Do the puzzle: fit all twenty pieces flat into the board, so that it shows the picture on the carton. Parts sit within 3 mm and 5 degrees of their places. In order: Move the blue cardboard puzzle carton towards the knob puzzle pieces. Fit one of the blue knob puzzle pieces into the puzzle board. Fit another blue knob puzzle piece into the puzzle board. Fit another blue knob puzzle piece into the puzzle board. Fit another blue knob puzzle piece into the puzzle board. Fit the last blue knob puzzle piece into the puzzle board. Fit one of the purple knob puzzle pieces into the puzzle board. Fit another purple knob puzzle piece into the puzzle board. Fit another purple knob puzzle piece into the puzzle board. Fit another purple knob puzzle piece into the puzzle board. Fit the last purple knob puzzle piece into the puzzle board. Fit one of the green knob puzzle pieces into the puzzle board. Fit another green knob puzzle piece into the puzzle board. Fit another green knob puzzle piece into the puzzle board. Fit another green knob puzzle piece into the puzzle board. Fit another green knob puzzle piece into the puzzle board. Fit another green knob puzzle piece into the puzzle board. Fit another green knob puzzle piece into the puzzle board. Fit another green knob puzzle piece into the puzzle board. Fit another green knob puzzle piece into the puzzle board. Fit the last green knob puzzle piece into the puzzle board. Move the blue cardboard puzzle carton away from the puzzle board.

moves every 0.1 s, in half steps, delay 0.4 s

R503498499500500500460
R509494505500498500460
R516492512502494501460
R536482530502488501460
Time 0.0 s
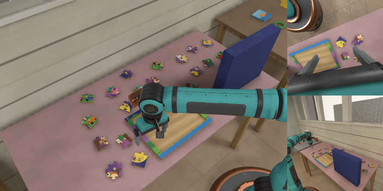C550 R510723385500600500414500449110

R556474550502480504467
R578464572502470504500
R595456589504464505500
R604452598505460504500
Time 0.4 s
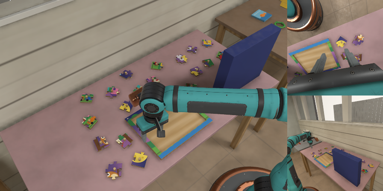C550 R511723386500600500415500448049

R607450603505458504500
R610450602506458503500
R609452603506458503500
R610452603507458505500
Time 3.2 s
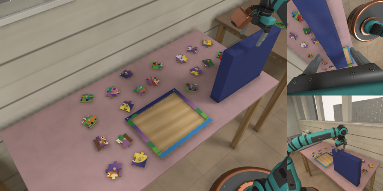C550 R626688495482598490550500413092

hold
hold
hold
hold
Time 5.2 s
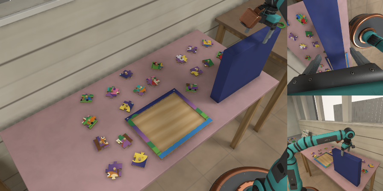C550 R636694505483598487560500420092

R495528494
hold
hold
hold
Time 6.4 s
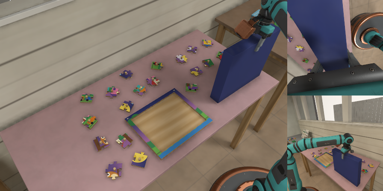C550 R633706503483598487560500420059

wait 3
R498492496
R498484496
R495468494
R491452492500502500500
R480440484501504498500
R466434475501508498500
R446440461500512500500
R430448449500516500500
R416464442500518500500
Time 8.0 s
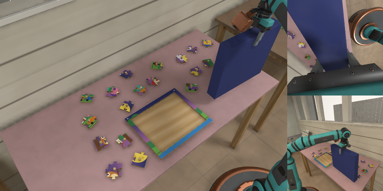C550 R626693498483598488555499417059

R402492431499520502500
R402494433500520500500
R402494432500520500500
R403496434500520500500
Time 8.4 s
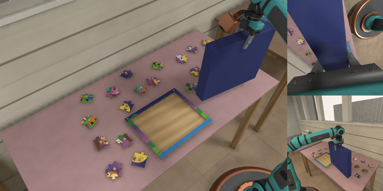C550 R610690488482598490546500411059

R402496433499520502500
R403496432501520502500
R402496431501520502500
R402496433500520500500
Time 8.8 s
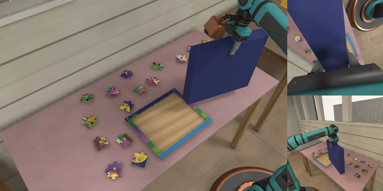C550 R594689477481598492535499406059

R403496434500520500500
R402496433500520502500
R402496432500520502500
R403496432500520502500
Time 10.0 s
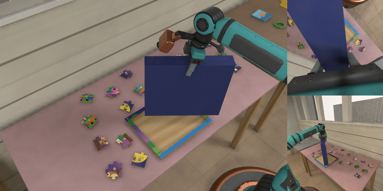C550 R546689445479598500500500400059

R402498433500520502500
R403496433500520502500
R405496434498520500500
R404496434498520501500
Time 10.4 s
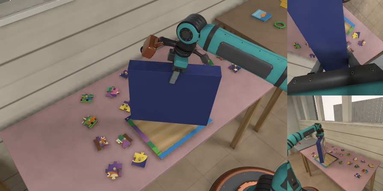C550 R529689434480598503488500401059

R406496434498520501500
R404496432501520502500
R405496432501520502500
R405496432501520502500
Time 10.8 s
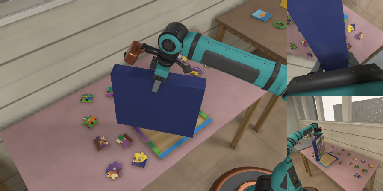C550 R513689423480598505476500403059

R404496434500520500500
R405496434500520500500
R406496433500520500500
R405496433498520501500
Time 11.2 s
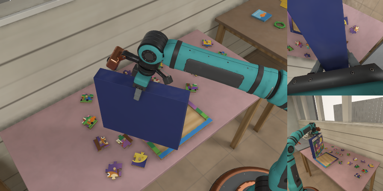C550 R497689413481598507465500406059

R405496432498520501500
R405498434498520501500
R405498433501520502500
R407498434501520502500
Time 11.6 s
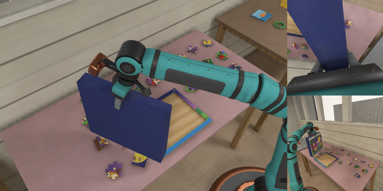C550 R481689402482598510454500411059

R407498432500520500500
R406498434500520500500
R405500434500520500500
R404502433500520500500
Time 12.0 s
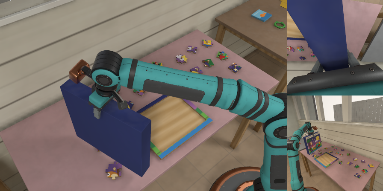C550 R465689391483598511444500417059

R405504433500520500500
R409512436500520500500
R414520439500518500500
R427534447499516502500
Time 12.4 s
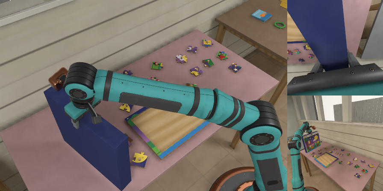C550 R449690380485598514434500425059

R442544457499512502500
R461550472
R477548480500504500500
R491538488
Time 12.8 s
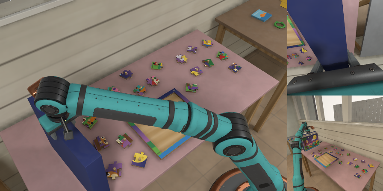C550 R433692370487598515426500433059

R498528493500502500500
R501512498
hold
hold
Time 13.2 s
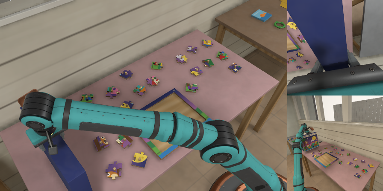C550 R424700364487598516422500437059

hold
hold
hold
hold
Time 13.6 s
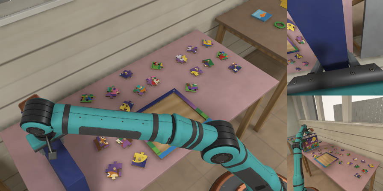C550 R424704363487598516422500438059

R507494500
hold
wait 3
R504496501
R504500501
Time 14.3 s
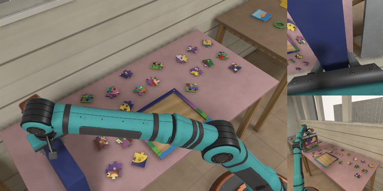C550 R424704363487598516422500438059

R503504502
R503510500
R503510500
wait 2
R503496500500500500500
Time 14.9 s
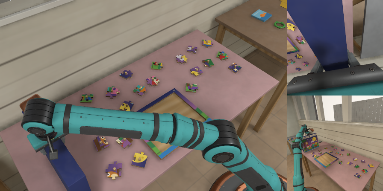C550 R424705364487598516422500438059

hold
hold
hold
hold
hold
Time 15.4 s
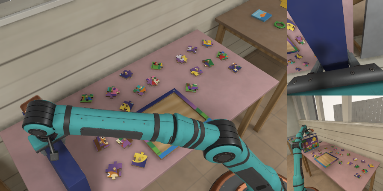C550 R424706364487598516422500438059

R503496500500500500533
hold
hold
R503498500
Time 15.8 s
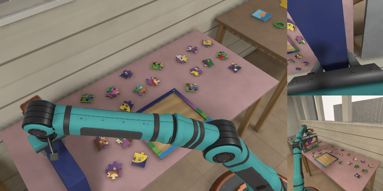C550 R424706364487598517422500438059

hold
R504486498
R506472495
R510446490
R514426488
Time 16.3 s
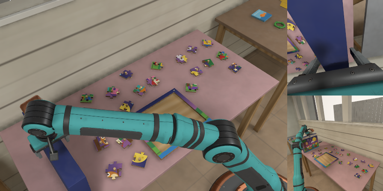C550 R424706364487598517422500438092

R517418490
R520422492498502499500
R528440503498504499500
R538456512498508499460
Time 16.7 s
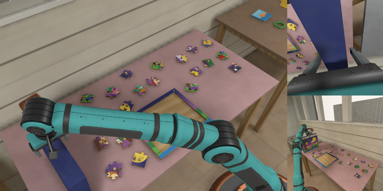C550 R425701363487598516422500438092

R560468530498514499460
R583476546498520499460
R602488556497524498470
R611506560497526498500
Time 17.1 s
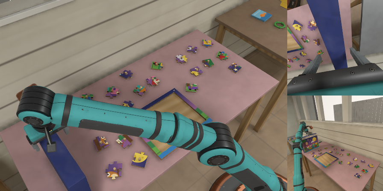C550 R428689362488598516421500439089

R613536561495528497500
R612566557493530496500
R609596550491530496500
R603616545491530496500
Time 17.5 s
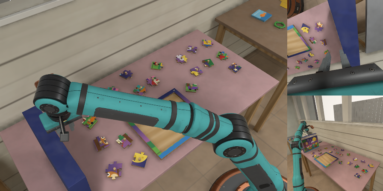C550 R441687370490598516415500448026

R595630537491530496500
R591636536491530497500
R588640533492528498500
R589640533492528498500
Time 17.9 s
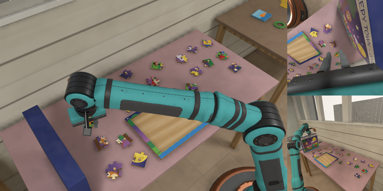C550 R458698379495599513407500463026

R589638533492528498500
R587638534490528498500
R588638534492528499500
R585638532492526499500
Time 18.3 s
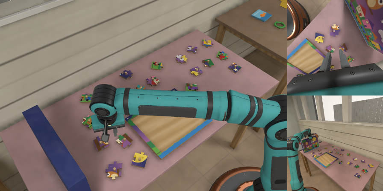C550 R473721385498600508402500479026

R580630531494526500500
R573618528496522500500
R558590523498518500500
R541564516498512500500
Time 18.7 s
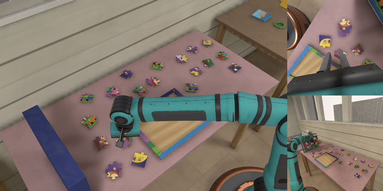C550 R487745391500600503400500495026

R525534508
R512516503500504500500
hold
hold
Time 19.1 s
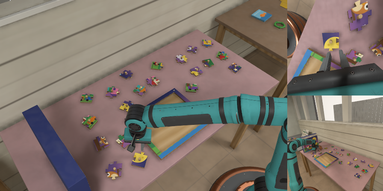C550 R498764395500600500400500507026

hold
R501498490
R500502478
R498514462
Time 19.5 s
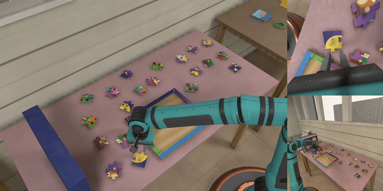C550 R500767396500600500400500510026

R497526450
R497530454
R499528466
R500516482
hold
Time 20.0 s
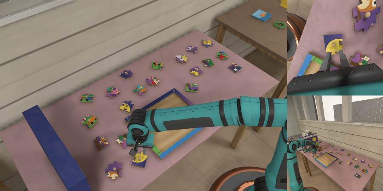C550 R499768392500600500400500510026

hold
R502498498500500500474
hold
hold
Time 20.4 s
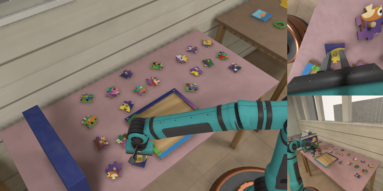C550 R499773387500600500400500510026

hold
hold
hold
hold
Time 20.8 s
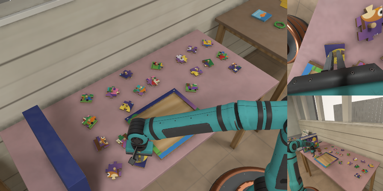C550 R499773387500600500400500510011

hold
R500498500
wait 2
R502486500
R504472502500498500500
R509448511500490502500
R514434523500482500500
R524436542500466500500
R534448562500452500500
R541466580500438500500
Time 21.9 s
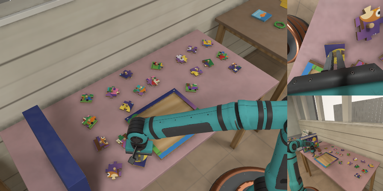C550 R499771387500600500400500509011

R546480589500432500500
R548490593500428500500
R550494594502426501500
R550494594502426501500
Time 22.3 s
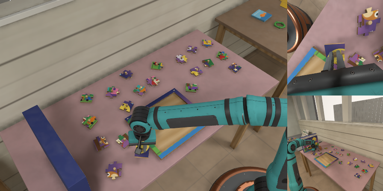C550 R502762394500600500401500489011

R550496592502426501500
R549496594502426501500
R550496594500426500500
R549496595500426500500
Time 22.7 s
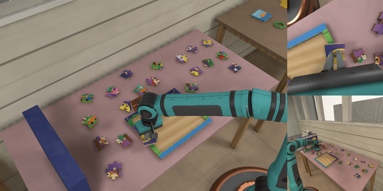C550 R510760409500600499413500450011

R550496594500426500500
R551496594503426501500
R551496593503426501500
R550496592502426499500
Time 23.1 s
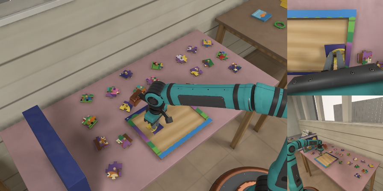C550 R517760425500600500442500419011

R549496593500426500500
R548498594500426500500
R550498594500426500500
R550498595502424500500
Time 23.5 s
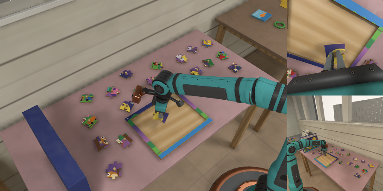C550 R525760440500600500480500402011

R551498594502426498500
R550500593501426498500
R548506589501430498500
R541522576500440500500
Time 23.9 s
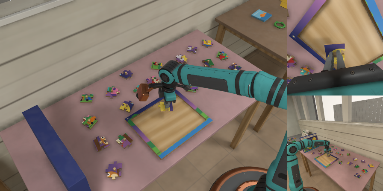C550 R533760456500600500522500403011

R532536560500452500500
R521542538500470500500
R512538519501484499500
R506526506
